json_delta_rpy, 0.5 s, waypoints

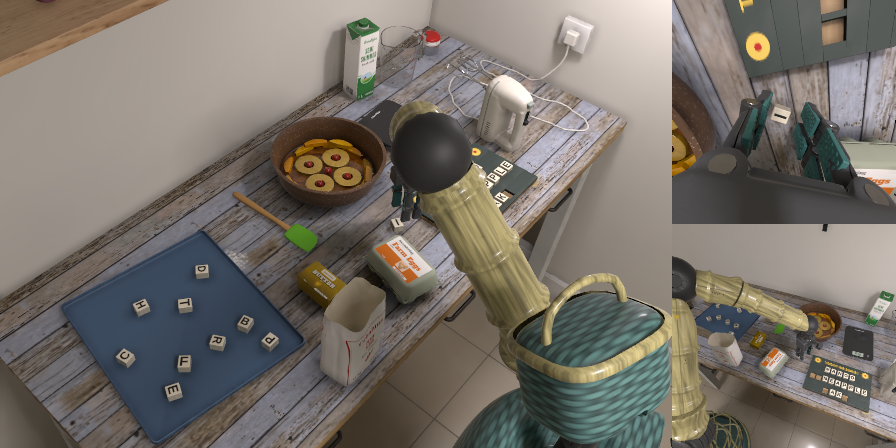R 547 -556 70, 0 0 -100, -79 62 0, 40. Base. Camera 147 506 1217, 33 -59 -74, -85 -52 4

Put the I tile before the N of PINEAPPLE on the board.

{"arm": {"position": {"x": 21.0, "y": 26.4, "z": -35.8}, "rotation": {"roll": 0.0, "pitch": -0.3, "yaw": -2.7}}}
